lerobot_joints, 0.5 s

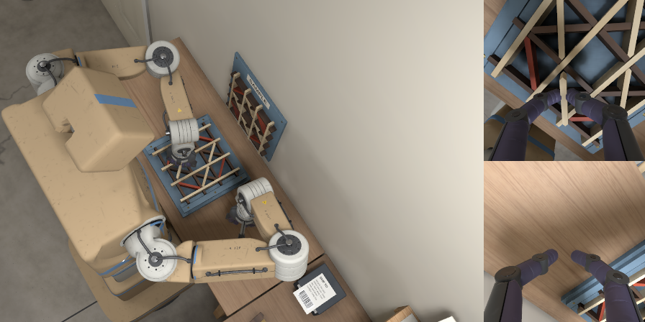R joints 102 36 -120 123 -66 -4 40, 310 -257 965, 0 0 -100, -69 72 0, 15, tips 0 -16 146, 0 16 147. L joints 90 -13 -112 98 -71 -3 -25, 261 25 925, 1 6 -100, 69 -72 -4, 2, tips 0 9 145, 0 -9 146. Torso joints 606. Base. Camera -19 -474 2444, 28 25 -93, 83 -55 10
{"right_j1.pos": 102.0, "right_j2.pos": 36.4, "right_j3.pos": -119.9, "right_j4.pos": 123.0, "right_j5.pos": -65.7, "right_j6.pos": -4.2, "right_j7.pos": 39.7, "right_grip.pos": 12, "right_thumb_x.pos": 0.0, "right_thumb_y.pos": -16.1, "right_thumb_z.pos": 145.8, "right_index_x.pos": 0.0, "right_index_y.pos": 15.9, "right_index_z.pos": 146.7, "left_j1.pos": 90.1, "left_j2.pos": -13.4, "left_j3.pos": -112.3, "left_j4.pos": 97.8, "left_j5.pos": -71.5, "left_j6.pos": -2.6, "left_j7.pos": -25.3, "left_grip.pos": 1, "left_thumb_x.pos": 0.0, "left_thumb_y.pos": 8.7, "left_thumb_z.pos": 144.9, "left_index_x.pos": 0.0, "left_index_y.pos": -9.5, "left_index_z.pos": 145.8, "t1.pos": 605.7, "forward.pos": 0.0, "left.pos": 0.0, "turn_left.pos": 0.0}

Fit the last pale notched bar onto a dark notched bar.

{"right_j1.pos": 102.1, "right_j2.pos": 36.1, "right_j3.pos": -119.7, "right_j4.pos": 122.7, "right_j5.pos": -65.8, "right_j6.pos": -4.0, "right_j7.pos": 39.7, "right_grip.pos": 12, "right_thumb_x.pos": 0.0, "right_thumb_y.pos": -16.6, "right_thumb_z.pos": 146.5, "right_index_x.pos": 0.0, "right_index_y.pos": 16.0, "right_index_z.pos": 146.9, "left_j1.pos": 90.1, "left_j2.pos": -12.8, "left_j3.pos": -112.4, "left_j4.pos": 98.2, "left_j5.pos": -71.3, "left_j6.pos": -3.0, "left_j7.pos": -25.6, "left_grip.pos": 0, "left_thumb_x.pos": 0.0, "left_thumb_y.pos": -10.5, "left_thumb_z.pos": 134.6, "left_index_x.pos": 0.0, "left_index_y.pos": 19.6, "left_index_z.pos": 128.8, "t1.pos": 605.7, "forward.pos": 0.0, "left.pos": -0.1, "turn_left.pos": 0.0}
